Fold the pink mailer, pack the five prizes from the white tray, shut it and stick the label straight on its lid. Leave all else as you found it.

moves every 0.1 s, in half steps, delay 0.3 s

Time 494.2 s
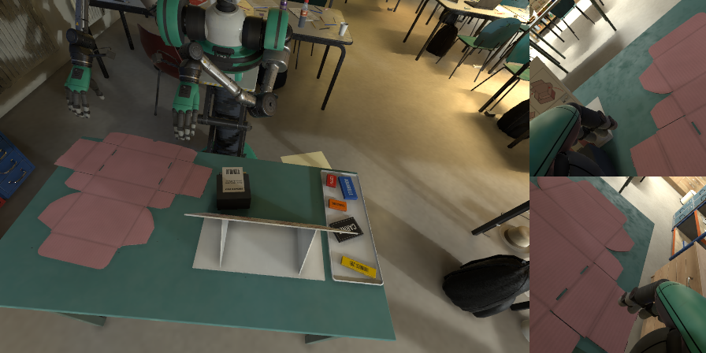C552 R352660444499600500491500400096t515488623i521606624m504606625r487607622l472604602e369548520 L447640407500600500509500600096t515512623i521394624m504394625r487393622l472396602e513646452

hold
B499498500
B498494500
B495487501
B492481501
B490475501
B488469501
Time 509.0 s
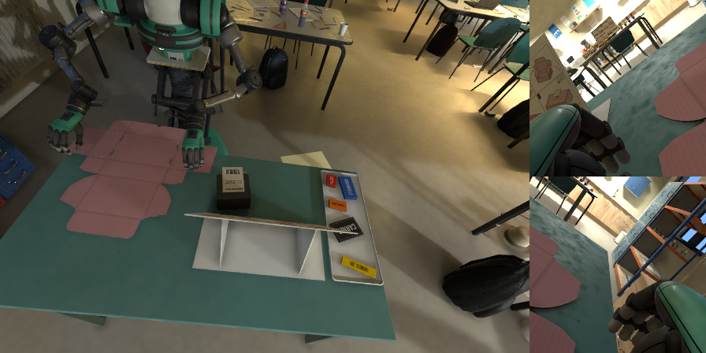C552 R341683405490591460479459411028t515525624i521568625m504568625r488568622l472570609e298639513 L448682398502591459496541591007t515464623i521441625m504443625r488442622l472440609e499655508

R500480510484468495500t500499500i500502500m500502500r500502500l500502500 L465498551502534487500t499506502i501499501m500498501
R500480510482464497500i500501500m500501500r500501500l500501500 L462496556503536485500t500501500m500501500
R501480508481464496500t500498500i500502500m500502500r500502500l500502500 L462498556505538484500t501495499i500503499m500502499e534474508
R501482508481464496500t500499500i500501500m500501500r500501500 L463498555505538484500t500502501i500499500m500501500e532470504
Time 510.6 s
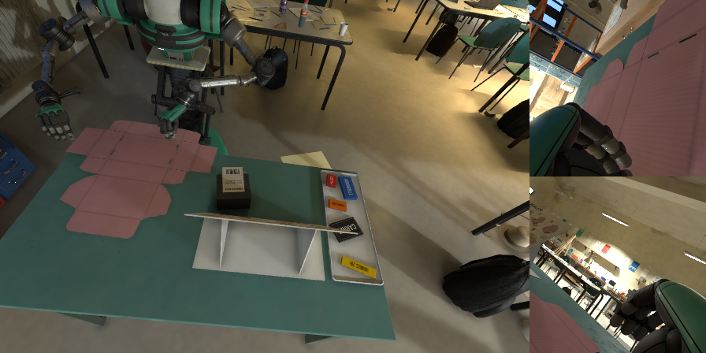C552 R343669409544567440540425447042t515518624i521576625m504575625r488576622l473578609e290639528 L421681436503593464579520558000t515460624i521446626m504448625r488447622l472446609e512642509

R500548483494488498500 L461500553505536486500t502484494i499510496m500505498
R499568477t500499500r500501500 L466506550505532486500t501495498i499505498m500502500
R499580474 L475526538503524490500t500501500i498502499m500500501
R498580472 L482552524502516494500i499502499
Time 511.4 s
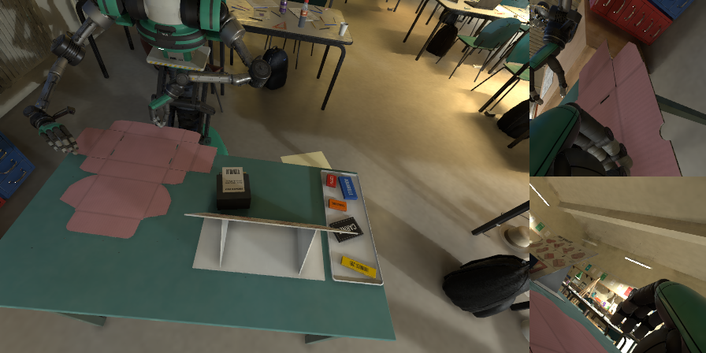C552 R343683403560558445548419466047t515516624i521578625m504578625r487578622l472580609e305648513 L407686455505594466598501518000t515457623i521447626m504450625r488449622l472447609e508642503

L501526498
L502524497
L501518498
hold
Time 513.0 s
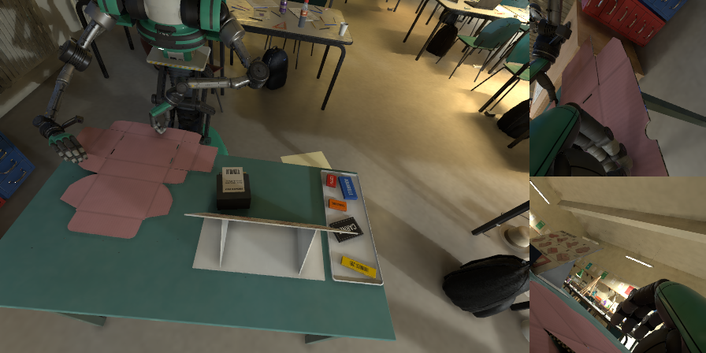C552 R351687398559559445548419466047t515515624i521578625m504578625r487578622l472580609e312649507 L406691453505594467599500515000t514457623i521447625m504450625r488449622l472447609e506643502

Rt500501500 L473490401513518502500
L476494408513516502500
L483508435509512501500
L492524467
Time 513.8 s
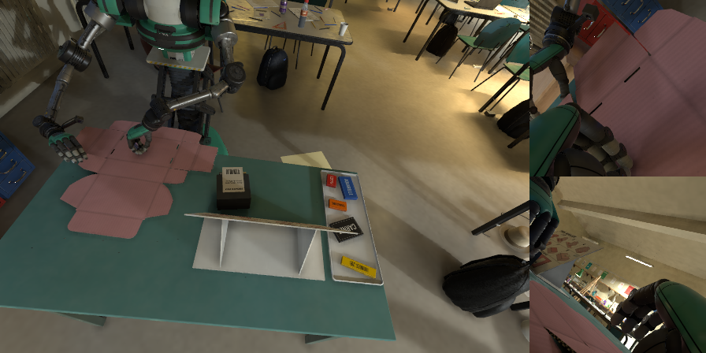C552 R351687398559559445548419466047t515516624i521578625m504578625r487578622l472580609e312649508 L397691421499599483600500494000t514457623i521447625m504450625r488449622l472447609e480640484

hold
Rt500502500
hold
Li500499500
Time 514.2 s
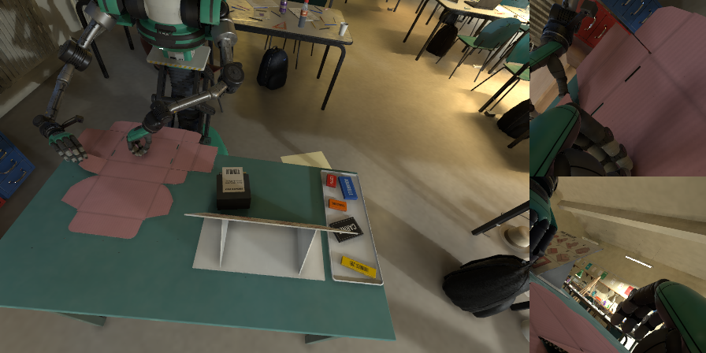C552 R351687399559558445548419466047t515515624i521578625m504578625r487578622l472580609e312649508 L396692421498598483600501493000t514458623i521449625m504450625r488449622l472447609e479640484

Lt500498499
R501502496
hold
Li501499501
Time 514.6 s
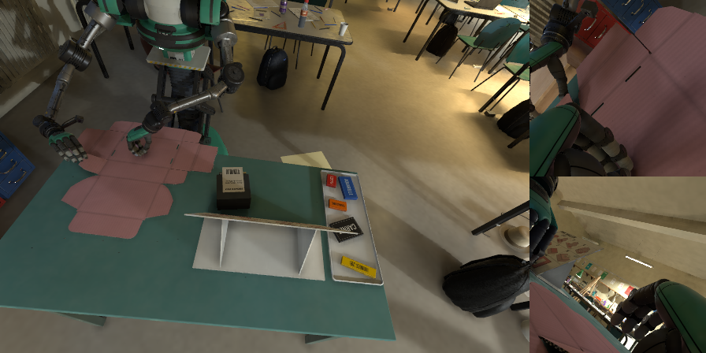C552 R351687399559558445548419466047t515516625i521578625m504578625r487578622l472580609e312649508 L396692421498598483600501493000t514458623i521449625m504450625r488449622l472447609e479640484

hold
hold
R518480493505498506500 L502518501
R535462486511498515500 L496518502
R548454485515498523500 L496518502
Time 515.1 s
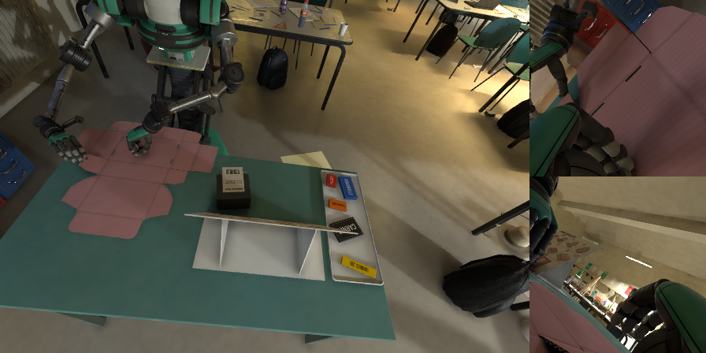C552 R351687398559558445548419466047t515516625i521578625m504578625r487578622l472580609e312649507 L396692421498598483600501493000t514458623i522449625m504451625r488449622l472447609e479640484

R550462489520498527500t501502500
R556470491522500528500 Lt501497499
R561480490520500530500t501502499
R564492490519500529500 Li501495502
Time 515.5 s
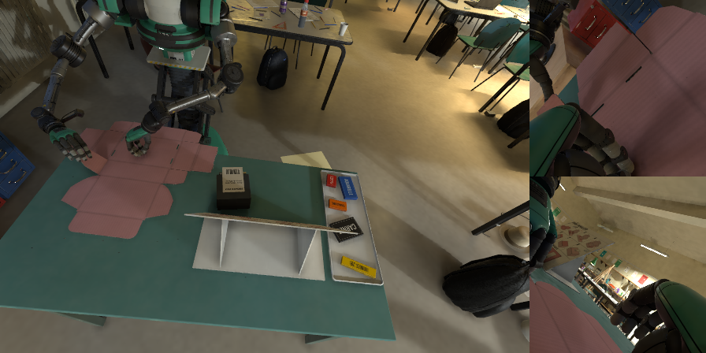C552 R358681396552570451558429460047t514516625i521578625m504578625r487578622l472580609e308644507 L395692421498598483600501493000t513460623i521452624m504451625r488449622l472447609e478640483

R563502489519500529500
R560514489517500525500t502502500 Lt501497499
R556524491513500519500 Li501494502
R550536492509500511500
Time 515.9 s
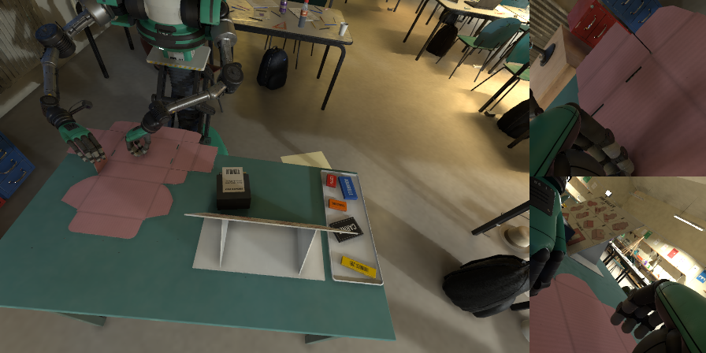C552 R370678395536585462570448451047t514516624i521578625m504578625r487578622l472580609e306632500 L395692421498598483600501493000t513461623i521453624m504451625r488449622l472447609e478640483

R542540493505500506500t501501500
R531542495 Lt500497499
R518536496t501500501
R508520496
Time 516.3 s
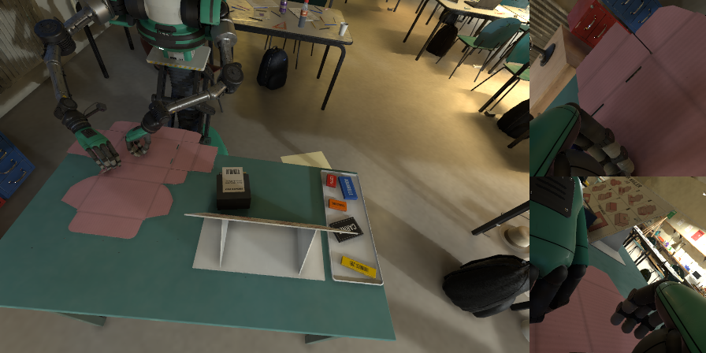C552 R380684393526592470576462448046t515517624i521578625m504578625r487578622l472580609e314624491 L395692421498598483600501493000t513461623i522453624m504451625r488449622l472447609e478640483

R501510498
Rt500499500
R503512500500500500500t500498500 Li501494502
hold
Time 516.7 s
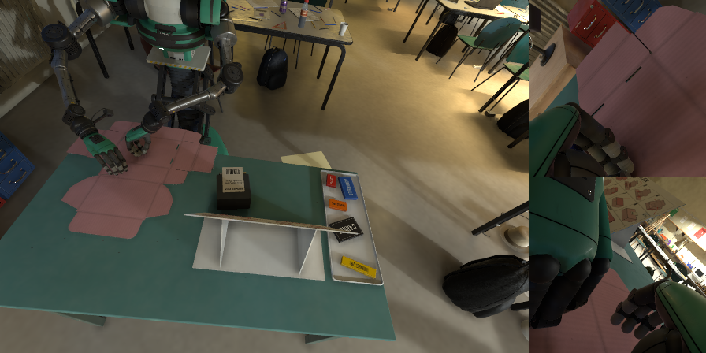C552 R383688393525592470576463447045t516518624i521578625m504578625r487578622l472580609e319627490 L395692421498598483600501493000t513460623i522452624m504451625r488449622l472447609e478640483

Rt500498501
Rt500497501
Lt500498499
hold
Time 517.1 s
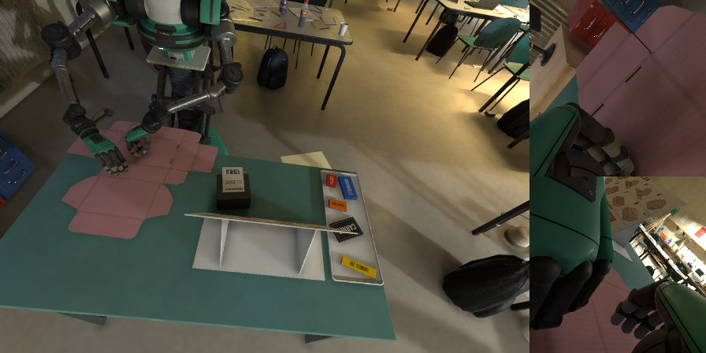C552 R384688393524592470576463447045t515517624i521578625m504578625r487578622l472580609e319627489 L395692421498598482600501493000t513460623i521452623m504451625r488449622l472447609e478640483

Rt500496500
R496506499 L503516502
R473474503498500496500e468500516 L508516506
R447438508494500491500t500495500m500501500l500501500e439488530 L510518510
R430424521492504487500t500497500
R436434537491510486500i500502500m500502500r500502500l500502500 L507520510
R455452559494516488500t501500500
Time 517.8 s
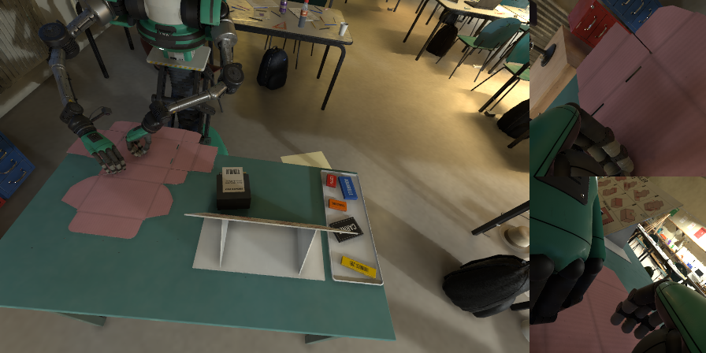C552 R380685393525592470576462447048t515515625i521578625m504578625r487578622l472580609e317626490 L396692421498598482600501493000t513460623i522451624m504451625r488449622l472447609e479640483

R477470575499522492500t500501500 Lt501498499
R492482579501522491500t500499500i500503500m500503500r500503500l500503500
R498486570503520492500 Lt501497499
R497490562504518495500
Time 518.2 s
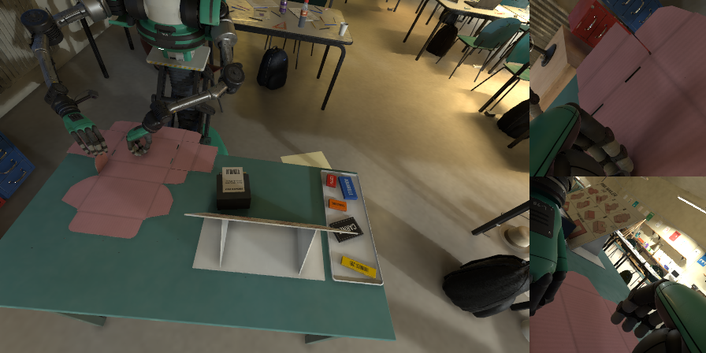C552 R369673403530588462567453443052t515513624i521579625m504580625r487580622l472582609e300621501 L396692421498598482600501493000t513460623i521451624m504451625r488449622l472447609e480641484

R492492556502518497500e496418512
R491492567502522497500t500498500i500502500m500502500r500502500l500501500e490442525
R490488589504530495500e473462544
R494492600502534494500t500497500i500502500m500502500r500502500l500502500e469496549
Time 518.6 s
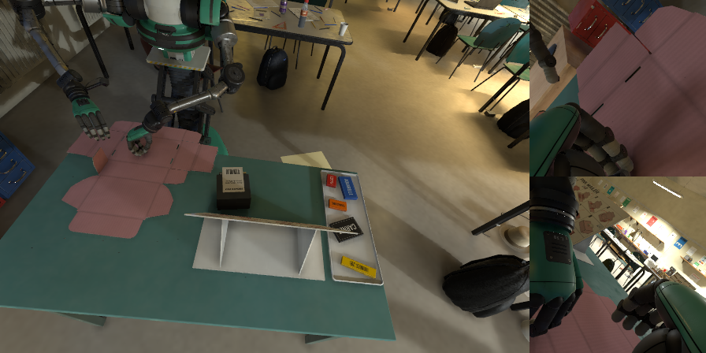C552 R368670417528586458556450434055t515512624i521582625m504582625r487582622l472585609e293601507 L396692421498598482600501494000t513460622i521451624m504451625r488449622l472447609e480641484

R505512595499534494500t500498500e472536539 Li501497502
R518524580493534492500e484562515 Li501496502
R525540570489534492500e504582488
R532550565484534491500e518594469
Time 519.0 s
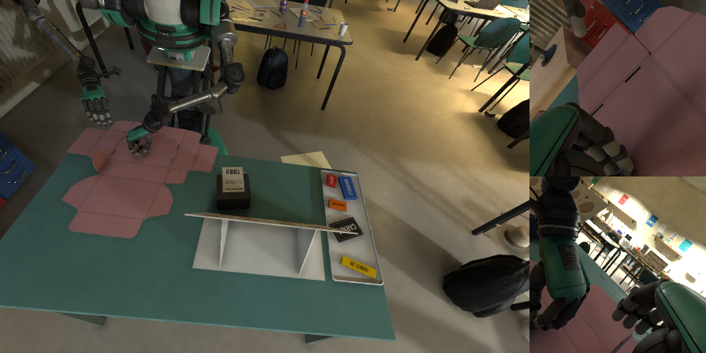C552 R367668435522585453537448423059t515510624i521584625m504584625r487584622l472587609e288594515 L396692421498598482600501493000t513460622i521451624m504450625r488449622l472447609e480641484

R535550560483534490500e537608460
R537552561483536490500e548620461
R536552563483536490500e564622463
R534558555484532491500e570618475
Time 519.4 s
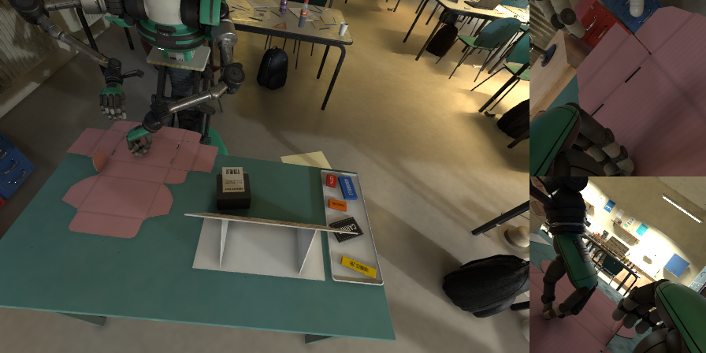C552 R372676450514579441515439422060t515509624i521584625m504584625r487585622l472587609e287609514 L396692421498598482600501493000t513460623i521451624m504450625r488449622l472447609e480641484

R534566542486526492500e568616498
R529572518491520496500e556602518
R520572493
R511558468
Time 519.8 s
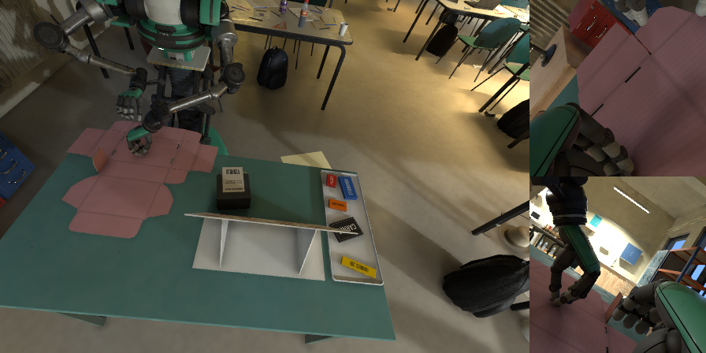C552 R378687461504571430493430429060t515509624i521584625m504584625r487585622l472587609e299633507 L396692421498598482600501493000t513460623i521452624m504450625r488449622l472447609e480641484

R504534454
R501514458501500498500
R499504477
R498500493500500500500
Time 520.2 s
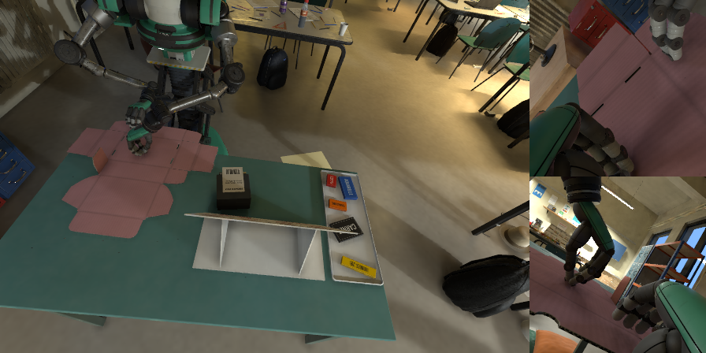C552 R382700459500569427487428432060t515509624i521584625m504584625r487585622l472587609e308647510 L396692421498598482600501493000t513460623i521451624m504450625r488449622l472447609e480641484

hold
hold
hold
R502476504
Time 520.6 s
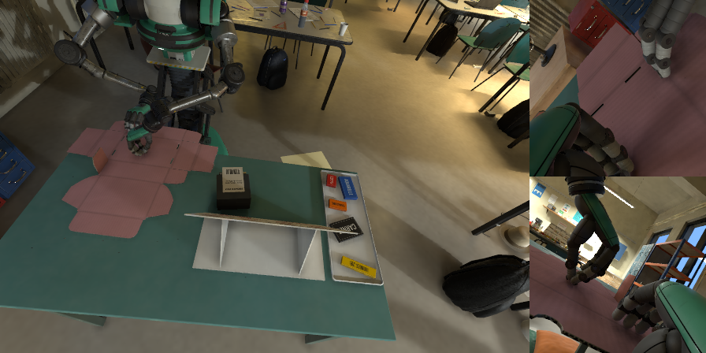C552 R381701455500569427487428432060t515509624i521584625m504584625r487585622l472587609e309647509 L396692421498598482600501493000t513460623i521451624m504450625r488449622l472447609e480641484

R502452507503500500500
R500438503508500499500e479470495
R499438494511500498500e479466492
R499440482514500498500e479464492
R498444472517500497500t500503500e479464492
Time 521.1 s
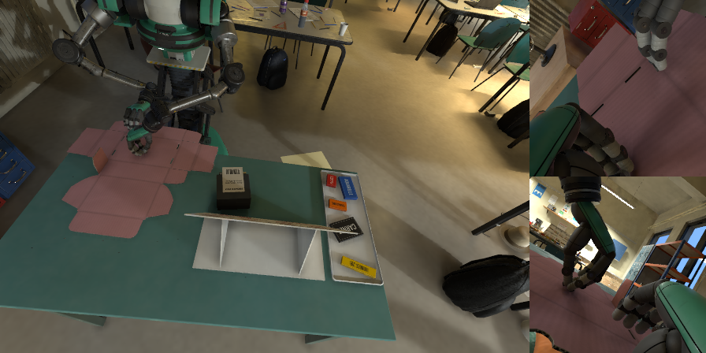C552 R382696456500569428487429431060t515509624i521584625m504584625r487585622l472587609e307646509 L396692421498598482600501493000t513460623i521451624m504450625r488449622l472447609e480641484

R497448460518500496500t500505500e481462491
R495456452518500496500t501506500e484464491
R494466446518500496500t501507500e490466490
R495476442518500496500t501510500e494470488
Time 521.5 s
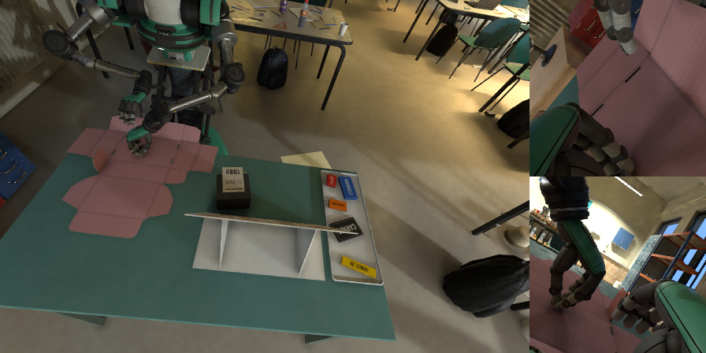C552 R381684453501576435486436425064t515505624i521584625m504584625r487585622l472587609e303639507 L396692421498598482600501493000t513460623i521452624m504450625r488449622l472447609e480641484

R494486436517500497500t501512501e498474486
R494496434517500497500t502513501e503480485
R494506436514500498500t502514500e507486488
R495516439510500497500t502514500e511494488
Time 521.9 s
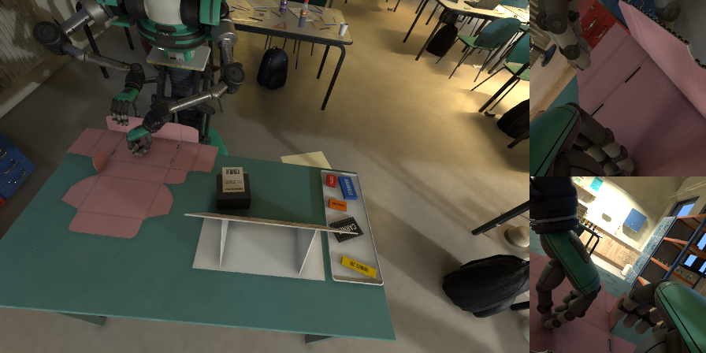C552 R380678443504584446484447417067t514502624i521584625m504584625r487585622l472587609e300632505 L396692421498598482600501493000t513460623i521451624m504450625r488449622l472447609e480641484

R495524449t502513500
R495526462
R498520479
R497516488t502510499 Li501496501
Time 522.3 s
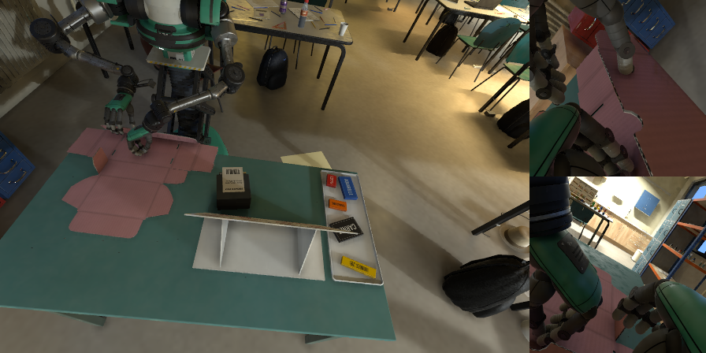C552 R379678432506589454483456412061t515508624i521584625m504584625r487585622l472587609e302629503 L396692421498598482600501493000t513460623i522451624m504450625r488449622l472447609e480641484

hold
hold
Rt503511500
hold
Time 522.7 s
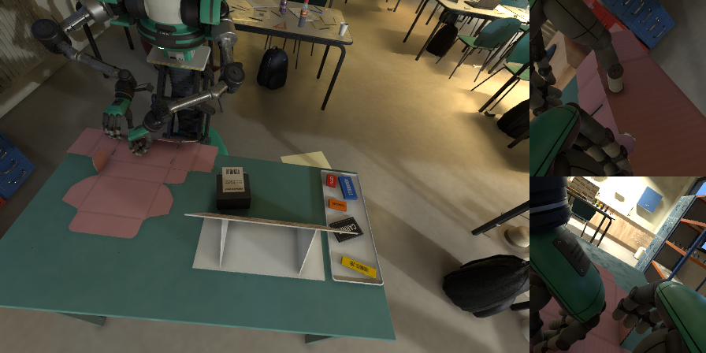C552 R380680428506589455483457411061t514509624i521584625m504584625r487585622l472587609e303629502 L396692422498598482600501493000t513460623i521451624m504450625r488449622l472447609e480641484

Lt501497500
Rt504511500
hold
hold
Rt504512500
hold
hold
Rt505512500
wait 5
Rt505512501
hold
Rt505513500
hold
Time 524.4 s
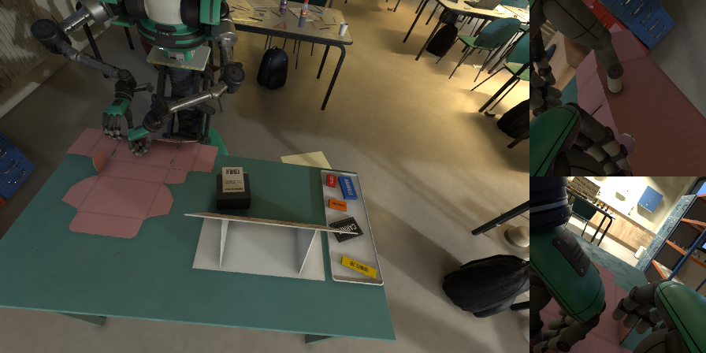C552 R379680428506589456483457411061t514509624i521584625m504584625r487585622l472587609e303629502 L396692422498598482600501493000t513460623i522451624m504450625r488449622l472447609e480641484

hold
hold
Rt506512499
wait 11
R497514490
hold
hold
hold
R502496528493502502500
R502480566492500501500e481500519
R497478579494494498500e466492530
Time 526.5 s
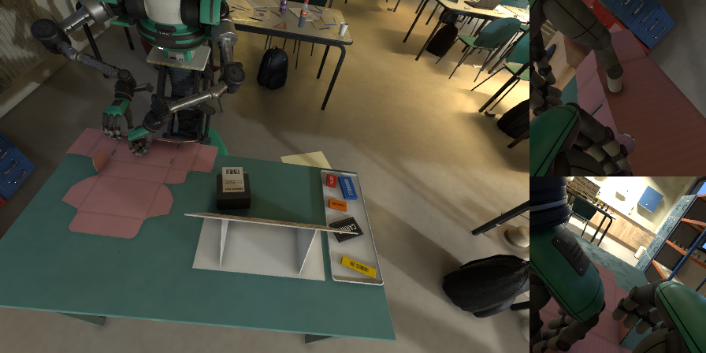C552 R379680428506589456483457411060t515509624i521584625m504584625r487585622l472587609e303629502 L396692422498598482600501493000t513460623i522451624m504450625r488449622l472447609e480641484

R484484570499488494500t500501500 Lt501492497i500499501m500502499
R472492552511482491500t498498500 Lt503481492i499505498m500505498
R465496538521476488500t497494500 Lt505471486i499511495m501507496
R464496533523474485500t496491500 Lm501507496
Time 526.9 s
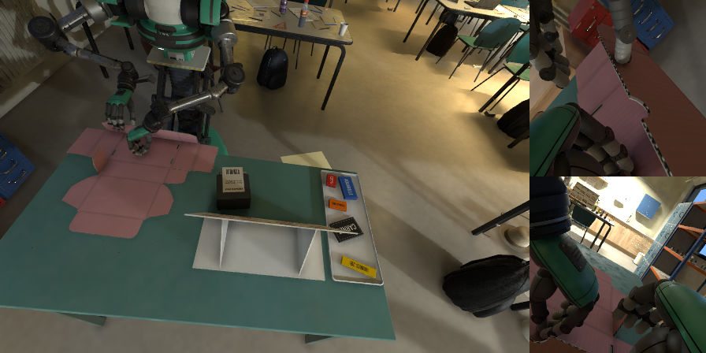C552 R379676440508588453485454412049t520520624i521584625m504584625r487585622l472587609e299628505 L396692422498598483600501493000t513460623i522451624m504450625r488449622l472447609e480641484

R462496535523474485500t497492500 Li497510495
R462496535525474486500 Lt504480490i496505498
R462496532525472486500t499497500 Li496506497
R461498533525474486500 Lt503488494i498503499m501507497
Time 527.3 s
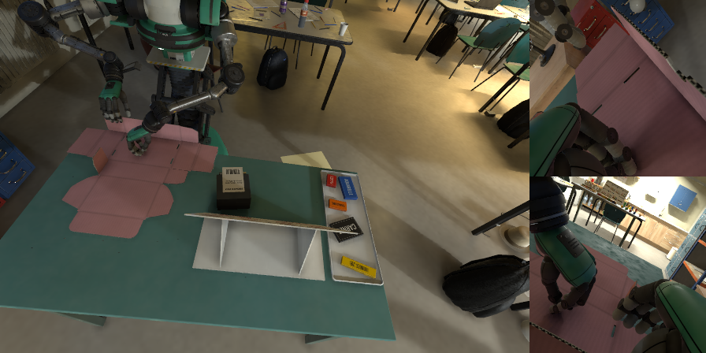C552 R373675449523592467497467406056t517513624i521584625m504584625r487585622l472587609e287621519 L396693422498598483600501493000t515449620i524456622m504449625r488449622l472447609e480641484

R459500537522478486500 Lt501496498i500500501m500505498
R453506550515484489500 Lt500505501i501495503m500502500
R447516563509490494500 Lt500506501i502493503m500501500
R450530562 Lt500505501i502493503
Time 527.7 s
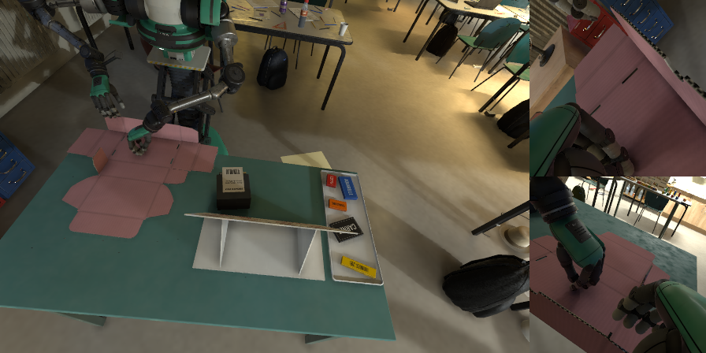C552 R365673457536592488512483402060t516509624i521584625m504584625r487585622l472587609e279613534 L396693422498599483600501493000t513449620i521455622m504449625r488449622l472447609e480641484

R457544548 Lt500505501
R475560521 Lt499505501i503492504
R490568500
R500548493 Lt498505501
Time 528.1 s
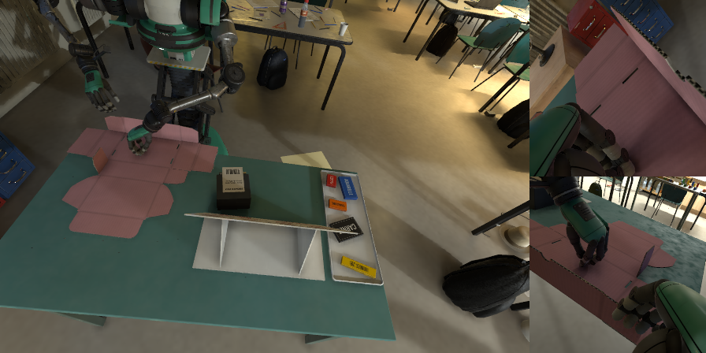C552 R355677470540591495517487402060t515509624i521584625m504584625r487585622l472587609e277608552 L396692422498599483600501493000t513452620i522456623m503450625r488449622l472447609e480641484

Li503491503
Lt498505500m500499501
Lt497505500i504490503
R499500494 Lm499498501
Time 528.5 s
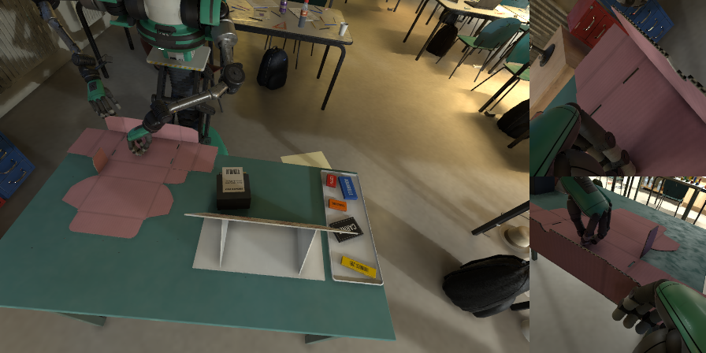C552 R353688471540591496517488402060t515509624i521584625m504584625r487585622l472587609e277610552 L396692422498599483600501493000t513453620i522456623m503450625r488449622l472447609e480641484

R492496474 L501518496i504490504
R488492452i500501500m500501500r500501500 L498518493
R490490439498502499500 L499518492i504489504
R495494435498506499500t500499500i500501500r500501500l500501500 Lm500499501
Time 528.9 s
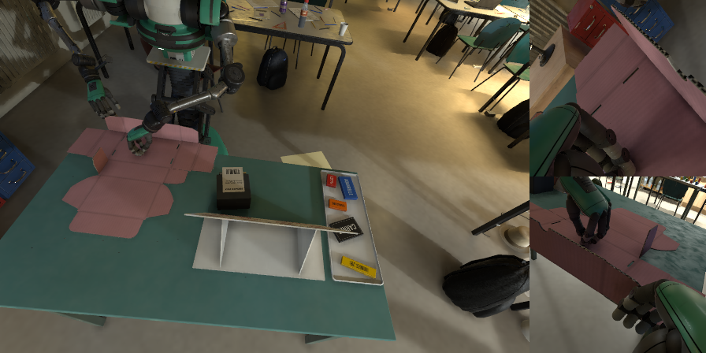C552 R353687470540591496517488402060t515509624i521584625m504584625r487585622l472587609e277610552 L396693422498599483600501493000t513454619i523456622m503450625r488449622l472447609e480641484

R502496437496512499500m500502500r500501500 Lt498504501
R512498442493516500500t500498500i500501500m500503500r500502500e507508453
R526498447490522500500r500501500l501501500e511518451
R538498451487526501500m500503500e515528449
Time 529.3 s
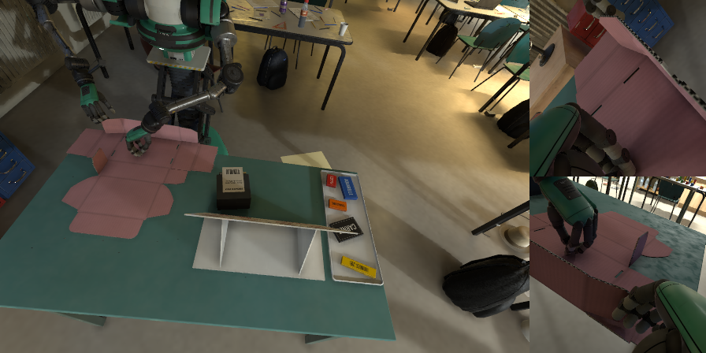C552 R351686458541591494515487402061t515509624i521585625m504585625r487586622l472588609e277611545 L395693421498599483600501493000t512455619i523456622m503450625r488449622l472447609e478641483

R550504462486528499500i500502500m500501500
R557504470486528499500m500499500
R557504480488522499500
R554504487490514500500t500503500i500499500m500497500r500497500l500498500
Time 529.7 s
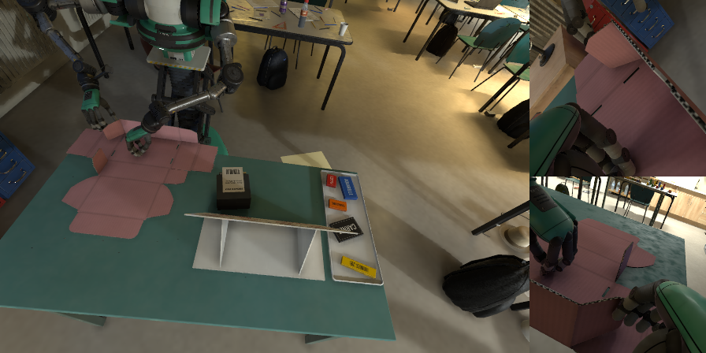C552 R357685448538590481499479402064t515507624i521584625m504588625r487587622l473589609e279615535 L395693421498598483600501493000t511455619i523456622m503450625r488449622l472447609e478641483

R540504492493502500500t500504500m500499500l500497500
R527502497497492500500t500511500i500495500m500498500r500495500l500495500
R517502500500488500500t501520498i500490499m500495499
R516502502500486500500t501521497i500488499m500493499r500495500l500495500
